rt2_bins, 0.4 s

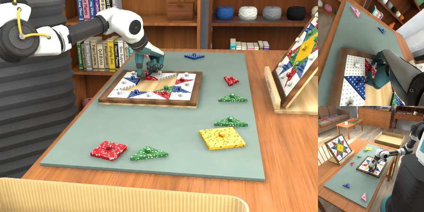R 353 -275 21, 0 0 -100, 91 41 0, 11, tips 18 28 107, 18 66 108, 7 44 70, -10 41 60, -22 39 55. Base. Camera -206 -1314 414, 46 80 -39, 86 -51 -3

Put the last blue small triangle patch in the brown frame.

0 134 131 146 128 128 128 226 128 128 128 128 128 128 127 128 130 128 128 129 128 127 129 128 128 128
